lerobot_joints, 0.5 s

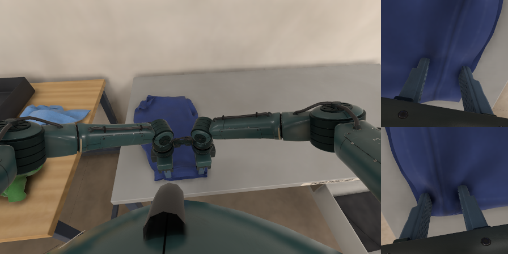R joints 66 21 -103 80 70 -66 -24, 445 -78 192, 0 0 -100, 100 1 0, 36. L joints 67 15 -105 76 73 -65 -21, 443 42 192, -1 -1 -100, -100 -1 1, 40. Torso joints 502. Base. Head -6 49. Camera 106 -8 802, 66 -7 -75, -10 -100 0
{"right_j1.pos": 65.9, "right_j2.pos": 20.7, "right_j3.pos": -102.8, "right_j4.pos": 80.4, "right_j5.pos": 69.5, "right_j6.pos": -66.1, "right_j7.pos": -24.1, "right_grip.pos": 33, "left_j1.pos": 67.4, "left_j2.pos": 14.8, "left_j3.pos": -105.1, "left_j4.pos": 76.2, "left_j5.pos": 73.0, "left_j6.pos": -65.1, "left_j7.pos": -21.4, "left_grip.pos": 37, "t1.pos": 501.7, "forward.pos": 0.0, "left.pos": 0.0, "turn_left.pos": 0.0, "pan.pos": -5.7, "tilt.pos": 48.6}

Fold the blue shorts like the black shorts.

{"right_j1.pos": 65.5, "right_j2.pos": 20.5, "right_j3.pos": -102.7, "right_j4.pos": 79.5, "right_j5.pos": 70.0, "right_j6.pos": -66.1, "right_j7.pos": -24.4, "right_grip.pos": 21, "left_j1.pos": 67.0, "left_j2.pos": 14.7, "left_j3.pos": -105.2, "left_j4.pos": 76.1, "left_j5.pos": 72.4, "left_j6.pos": -64.6, "left_j7.pos": -21.1, "left_grip.pos": 20, "t1.pos": 501.1, "forward.pos": 0.0, "left.pos": 0.0, "turn_left.pos": 0.0, "pan.pos": -5.6, "tilt.pos": 48.6}
